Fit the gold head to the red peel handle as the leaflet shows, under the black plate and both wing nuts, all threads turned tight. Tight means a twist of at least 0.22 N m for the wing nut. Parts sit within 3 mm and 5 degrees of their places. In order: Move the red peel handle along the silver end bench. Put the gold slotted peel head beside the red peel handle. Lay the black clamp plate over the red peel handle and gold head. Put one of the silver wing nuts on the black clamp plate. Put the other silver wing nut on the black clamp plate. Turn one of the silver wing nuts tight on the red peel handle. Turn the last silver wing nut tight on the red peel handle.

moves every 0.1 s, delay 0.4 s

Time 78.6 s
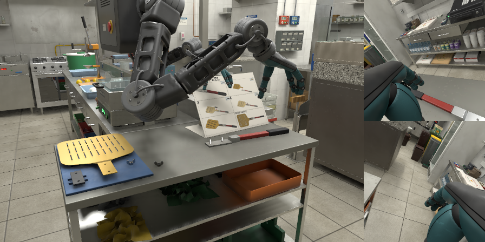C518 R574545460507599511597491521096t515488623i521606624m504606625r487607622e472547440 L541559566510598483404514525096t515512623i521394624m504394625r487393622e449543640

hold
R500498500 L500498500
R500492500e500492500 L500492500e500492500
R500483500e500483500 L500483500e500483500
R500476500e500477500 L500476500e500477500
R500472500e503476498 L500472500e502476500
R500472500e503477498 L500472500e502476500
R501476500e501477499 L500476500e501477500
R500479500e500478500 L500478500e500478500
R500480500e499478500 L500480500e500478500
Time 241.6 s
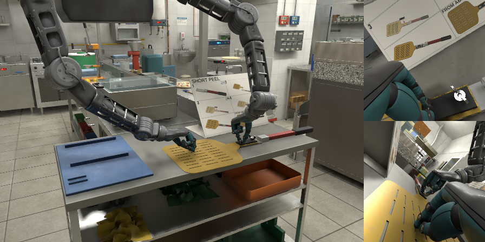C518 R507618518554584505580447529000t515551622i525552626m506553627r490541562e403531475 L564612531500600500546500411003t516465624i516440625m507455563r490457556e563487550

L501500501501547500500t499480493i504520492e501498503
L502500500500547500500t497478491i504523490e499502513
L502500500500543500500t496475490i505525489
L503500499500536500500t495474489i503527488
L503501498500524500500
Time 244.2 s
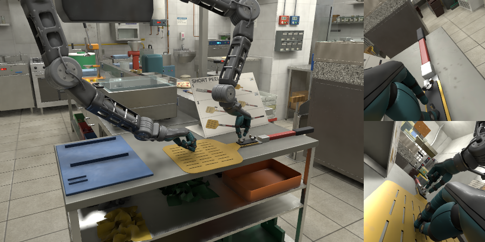C518 R508618518554584505580447529000t515551622i525552626m506554627r490541562e403531475 L564607531501600500419500442008t518470624i516436626m507457568r490460562e565481556

Lm500500502
Lm500500502
L500500501500496500500m500500502
L502499501500489500500m500500502
L504498502500476500500m500499502
L507496504500461500500
L509495505500450500500
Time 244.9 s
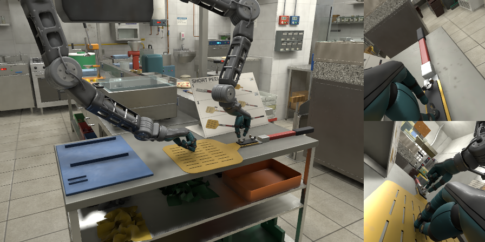C518 R508618518554584505580447529000t515551622i525552626m506554627r490541562e403531475 L564607531501600500420500440009t515470624i516436626m506457572r490460566e565481556

L510495505500446500500
L510496505500445500500
L510497505500445500500
L510498504500445500500
L510500504500445500500e499502503
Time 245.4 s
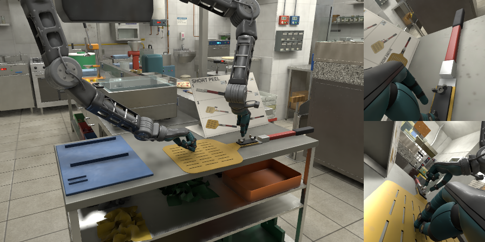C518 R508618518554584505580447529000t515551622i525552626m506554627r490541562e403531475 L568605533500600500474500403009t515470624i516436626m506456574r490460566e565482556

L510501505500446500500
L510502504500446500500
L509503505500446500500
L509504504499445500500
L508503504499453500500
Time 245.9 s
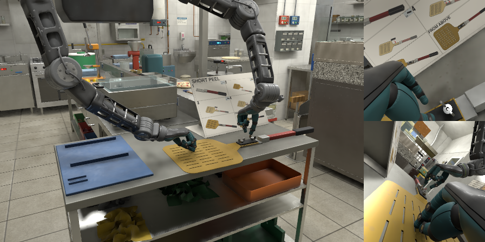C518 R508618518554584505580447529000t515551622i525552626m506554626r490541562e403532475 L573604535501600500565500424009t515470624i516436626m506456574r490460566e564483558

L506502503499467500500
L503502501500482500500
L501501501500492500500
hold
hold
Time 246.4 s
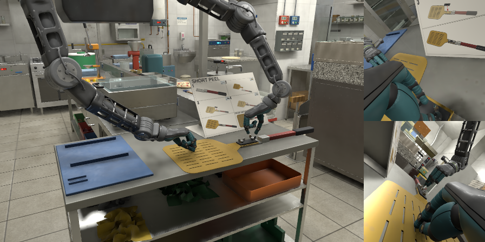C518 R508618518554584505580447529000t515551622i525552626m506553626r490541562e403532475 L578606537500600500600500497009t515470624i516436626m506456574r490460566e562486564

hold
hold
L499507501500499500500
L500514501500500500500
L500517500500507500500
L501514499500517500500
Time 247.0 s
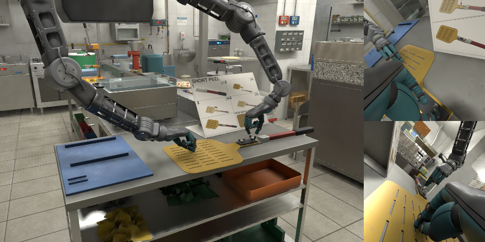C518 R508618518554584505580447529000t515551622i525552626m506554626r490541562e403532475 L578606537500600500600500504009t515470624i516436626m506456574r490460566e562486565

L500509500500535500500
L499504501500551500500
L499500500500561500500
L500500500500563500500e507489485
L500500500500563500500t498500500
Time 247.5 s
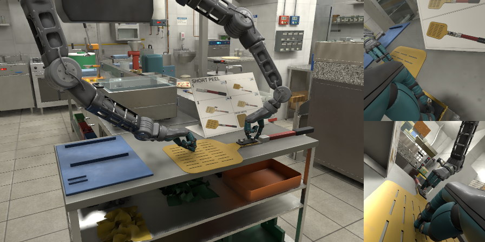C518 R508618518554584505580447529000t515551622i525552626m506554626r490541562e403532475 L578612538500600500598500481009t515470624i516436626m506456574r490460566e560492558

L500500501501563500500
L500500501501563500500t498500500i500501499
L500500500501563501500
L499500500500563501500t498499500
L499500500500555500500
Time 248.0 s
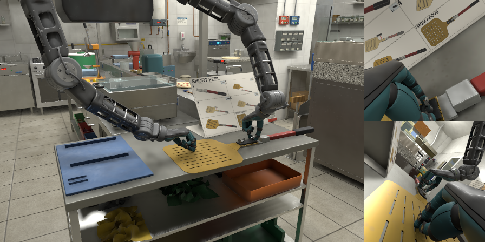C518 R508618518554584505580447529000t515551622i525552626m506554626r490541562e403531475 L578612537500600499540499409010t516471624i515435626m506456574r490460566e562488552

L499497501500514500500t499498500e502494501
L499495501500469499500t500494499i501505499m500500499
L500491499500442499500t499500500i500500501m500501500
L499491501500436500500t500501500
L499490501500435500500
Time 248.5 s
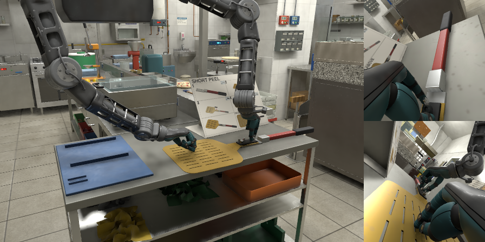C518 R508618518554584505580447529000t515551622i525553626m506554627r490541562e403531475 L578612538500600500447500415010t515471625i515436625m506456574r490460566e565483554

L499491500500436500500
L499494500500436500500
L500496500500436500500
L500498501500436500500
L500499500500436499500
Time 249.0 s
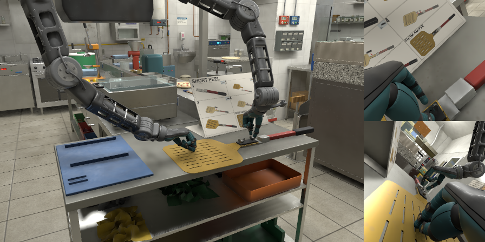C518 R508618518554584505580447529000t515551622i525553626m506554626r490541562e403531475 L578608538500600500548500412008t515470624i515436626m506457574r490460566e564484555

L500500501500436499500m500499500
L501500501499436500500
L501500501499436500500e497487532
L500500500499436499500
L500500501500438499500
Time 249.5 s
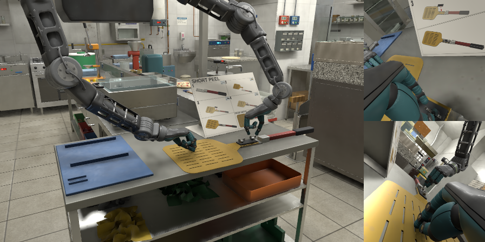C518 R508618518554584505580447529000t515551622i525553626m506554626r490541562e403531475 L578607537501600501600499503009t515470624i515436626m506457574r490460566e562486564

L500500502500444500500
L501500502500464500500
hold
L500500501499497499500
L499500500
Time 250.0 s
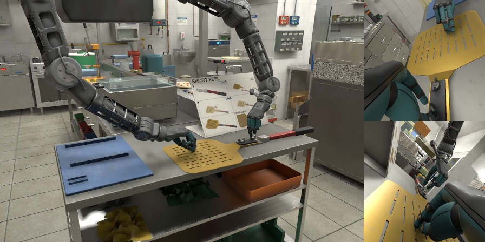C518 R508618518554584505580447529000t515551622i525553626m506554626r490541562e403531475 L578606537500600501546499589009t515470624i515436626m506456574r490460566e560479580

L499500501500500500500
L500500500
hold
hold
hold
